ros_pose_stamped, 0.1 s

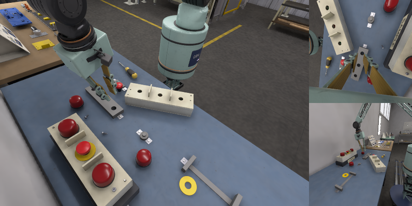R 144 -676 142, -6 24 -97, 14 -96 -24, 25. Base. Camera 557 -882 569, -43 52 -74, 71 70 8
pose: {position: {x: 0.1442, y: -0.6762, z: 0.1422}, orientation: {x: -0.990, y: -0.073, z: 0.022, w: 0.122}}
gripper: {position: 0.0250}
base: {forward: 0.0000, left: 0.0000, turn_left: 0.000}

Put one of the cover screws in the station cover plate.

pose: {position: {x: 0.1265, y: -0.7129, z: 0.1279}, orientation: {x: -0.994, y: 0.073, z: 0.023, w: 0.075}}
base: {forward: 0.0001, left: 0.0000, turn_left: 0.000}
